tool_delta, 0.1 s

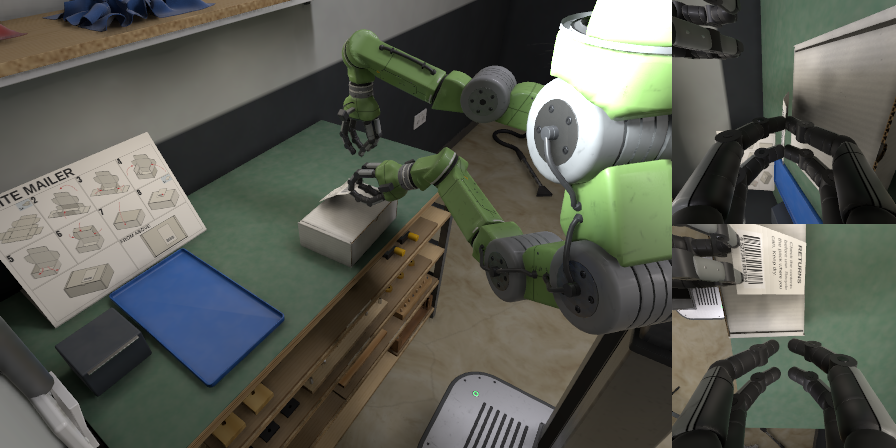R 48 532 995, 0 100 -1, -82 0 57, 9, tips 18 -12 146, 18 12 147, -18 12 146, -18 -12 147. L 32 574 869, -73 47 50, 38 88 -27, 0, tips 18 6 143, 18 -4 142, -18 -5 143, -18 6 143. Base. Camera 727, -2 62 78, 100 4 0

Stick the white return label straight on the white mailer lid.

R500500500500500500501i500500500m500500500r500499500 L500515503500501499500t500485491i500524485m500525484r500475484 B500500500
